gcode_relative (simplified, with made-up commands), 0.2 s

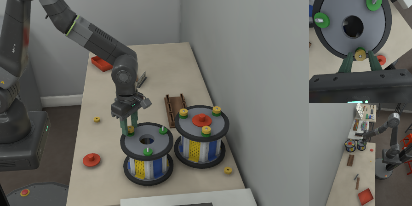R 510 -119 165, 0 -1 -100, -67 -74 0, 38. Base. Camera 545 -994 903, 5 81 -59, 100 -7 -2

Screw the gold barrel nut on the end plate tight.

G91 G1 X-0.1 Y-0.6 Z0.5 A0.1 B0.1 C0.0 S0.0
